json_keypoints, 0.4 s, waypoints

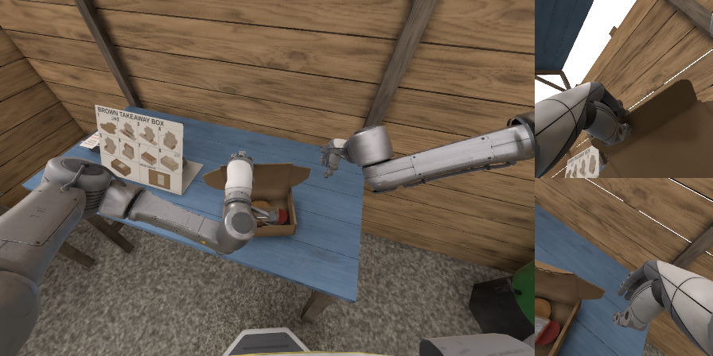R 600 -216 245, 4 17 -98, 98 -18 0, 32, tips 15 27 134, 25 74 136, 6 74 136, -11 75 131. L 595 36 278, 81 -1 -58, -58 0 -81, 0, tips 17 -43 133, 27 -56 136, 6 -57 135, -11 -57 132. Base. Camera 129 -4 764, 65 -3 -76, -5 -100 0
{"right": {"points": [596.2, -236.0, 363.3, 575.0, -211.0, 245.0, 625.8, -220.1, 245.3], "thumb": [14.6, 26.6, 134.2], "index": [25.3, 74.4, 135.8], "middle": [6.4, 74.4, 135.8], "ring": [-11.1, 74.6, 131.4]}, "left": {"points": [497.1, 37.0, 348.0, 588.9, 36.3, 270.1, 600.6, 36.2, 286.4], "thumb": [17.5, -43.2, 132.8], "index": [27.0, -56.1, 135.9], "middle": [5.9, -56.7, 135.3], "ring": [-11.3, -57.4, 131.7]}, "base": [0.0, 0.0, 0.000]}

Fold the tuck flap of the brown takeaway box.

{"right": {"points": [598.6, -236.5, 362.0, 577.2, -211.5, 243.7, 627.9, -220.6, 243.9], "thumb": [14.4, 26.6, 134.2]}, "left": {"points": [511.6, 36.4, 298.7, 612.0, 35.8, 232.2, 621.6, 35.7, 249.8], "thumb": [19.5, -67.2, 122.8], "index": [21.0, -39.1, 128.9], "middle": [5.9, -47.7, 131.3], "ring": [-11.3, -53.5, 130.2]}, "base": [0.0, -0.2, 0.000]}
